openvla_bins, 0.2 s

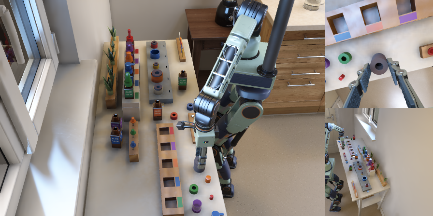R 144 191 1240, 0 72 69, -7 -69 72, 44. Base. Camera 1067, 0 -72 -69

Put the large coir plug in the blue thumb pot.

128 128 128 128 128 128 75 128 128 128
